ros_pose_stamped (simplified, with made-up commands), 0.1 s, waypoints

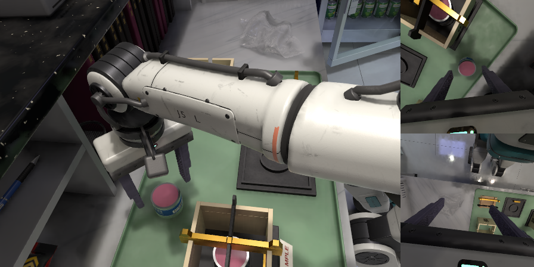R 318 -194 327, 0 0 -100, 0 100 0, 128. L 608 292 74, 6 -8 -99, 74 67 0, 82. Base. Camera 430 560 529, 21 -65 -73, -97 -20 -11
right_pose: {position: {x: 0.3183, y: -0.1940, z: 0.3268}, orientation: {x: 0.000, y: 1.000, z: 0.000, w: 0.000}}
right_gripper: {position: 0.1280}
left_pose: {position: {x: 0.6076, y: 0.2922, z: 0.0744}, orientation: {x: 0.406, y: 0.912, z: -0.022, w: 0.045}}
left_gripper: {position: 0.0824}
base: {forward: 0.0000, left: 0.0000, turn_left: 0.000}

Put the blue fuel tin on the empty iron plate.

right_pose: {position: {x: 0.3183, y: -0.1938, z: 0.3268}, orientation: {x: 0.000, y: 1.000, z: 0.000, w: 0.000}}
left_pose: {position: {x: 0.6078, y: 0.2921, z: 0.0717}, orientation: {x: 0.401, y: 0.915, z: -0.020, w: 0.046}}
base: {forward: -0.0002, left: 0.0000, turn_left: 0.000}
